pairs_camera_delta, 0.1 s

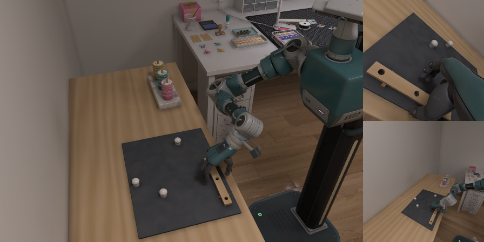R 128 193 1164, 2 77 64, -96 18 -19, 60, tips 15 9 125, 24 84 125, 7 84 126, -10 40 66, -21 39 59. Base. Camera 948, -3 -76 -64

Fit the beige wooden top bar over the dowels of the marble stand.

position x=+1 y=+4 z=+2 grip=-6 thumb thumb_x=+0 thumb_y=+5 thumb_z=+0 index index_x=+0 index_y=-5 index_z=+0 middle middle_x=+0 middle_y=-5 middle_z=+0 ring ring_x=+0 ring_y=+1 ring_z=-1 little little_x=+0 little_y=+1 little_z=-1 | base forward=+0 left=+0 turn_left=+0.0
